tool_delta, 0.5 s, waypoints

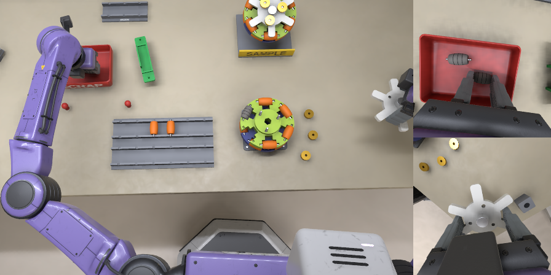R 456 796 321, 0 100 0, 46 0 89, 82. L -333 931 483, 0 97 24, 100 0 -2, 35. Base. Camera 963, 0 96 29, 100 0 0

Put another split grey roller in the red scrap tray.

R500500500500500500493 L500500500500500500515 B500500500
